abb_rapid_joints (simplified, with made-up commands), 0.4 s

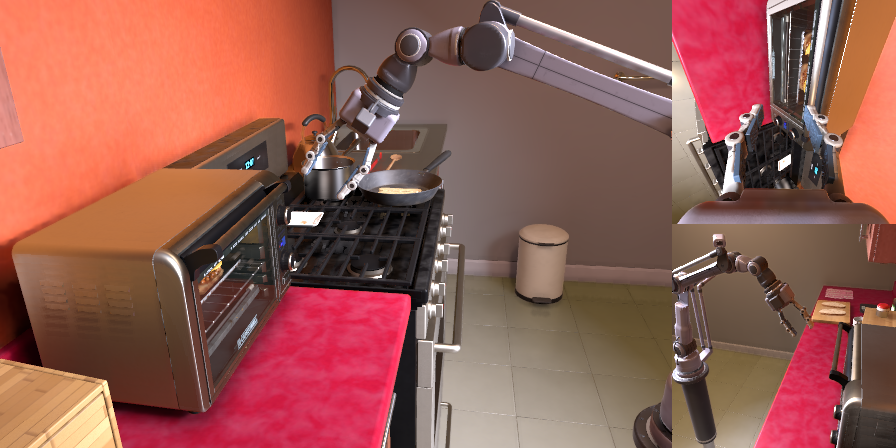R joints 15 12 68 10 55 74, 554 -119 346, 59 -2 -81, 81 -4 59, 56. Camera 375 714 587, 19 -92 -35, -98 -18 -5
MoveAbsJ [15.5,11.7,68.2,9.9,55.3,74.0], v10, fine, tool0;
g_MoveTo 55.5;

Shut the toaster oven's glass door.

Stop;
